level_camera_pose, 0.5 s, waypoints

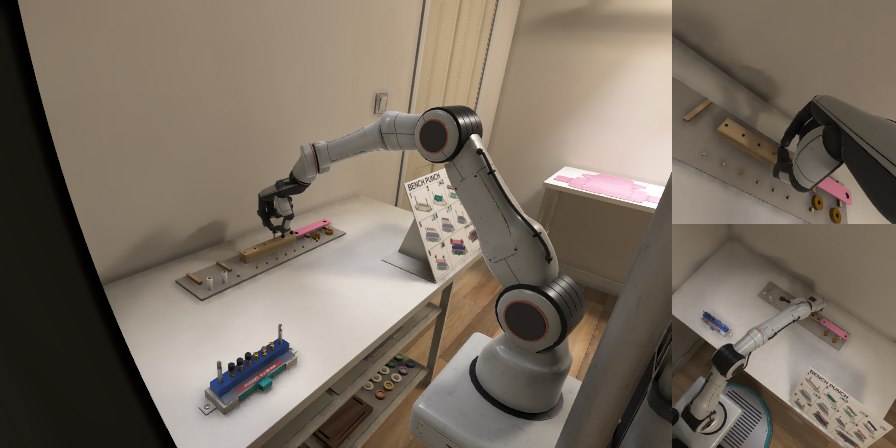R -155 535 1116, 0 100 0, -76 -1 65, 0, tips 24 52 155, 26 78 157, 9 63 90, -14 60 81, -31 59 73. Base. Camera 1406, 3 41 91, 100 -7 0
R461634529500600500424499565000t500500500i500500500m500500500r500500500l500500500 B500500500

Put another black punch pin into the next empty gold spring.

R462627513500600500424500565000t501506497i501495498m500501500r500501499l501500500
